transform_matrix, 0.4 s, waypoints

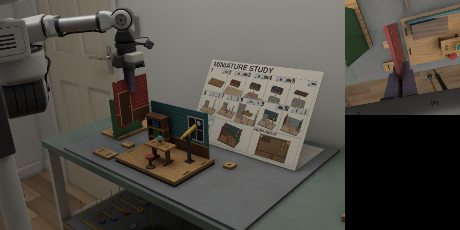R 627 81 231, 0 0 -100, 1 -100 0, 3. Base. Camera -101 -873 543, 65 68 -33, 71 -71 -7
matrix: 1.000 0.010 0.005 0.627 0.010 -1.000 0.000 0.081 0.005 0.000 -1.000 0.231; gripper: 0.003
base: 0.000 0.000 0.000

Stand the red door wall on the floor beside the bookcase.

matrix: 1.000 0.010 0.010 0.626 0.010 -1.000 -0.006 0.065 0.010 0.006 -1.000 0.184; gripper: 0.000
